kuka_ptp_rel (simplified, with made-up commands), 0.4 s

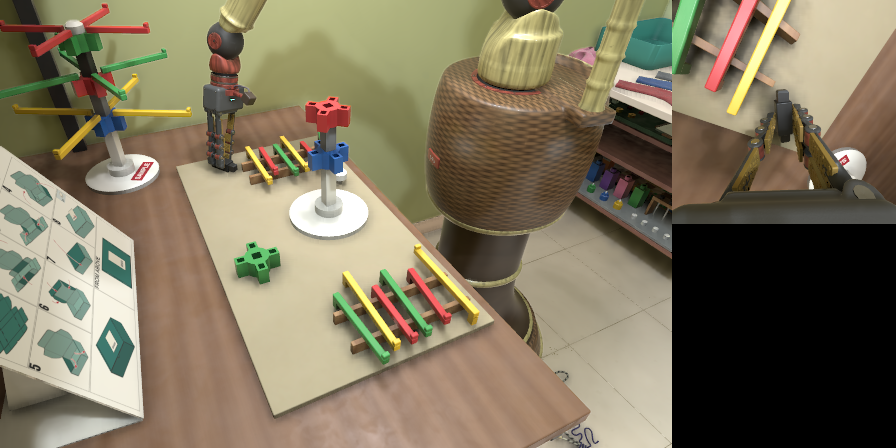R joints 18 45 25 74 25 30 6, 709 -160 42, 18 17 -97, 70 67 25, 26. Torso joints 261. Base. Camera 685 897 634, -20 -76 -62, -97 25 0

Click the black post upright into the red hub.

PTP_REL {A1 -0.04, A2 -1.99, A3 -0.34, A4 1.23, A5 -0.76, A6 0.97, A7 0.93}
GRIP(0.5)
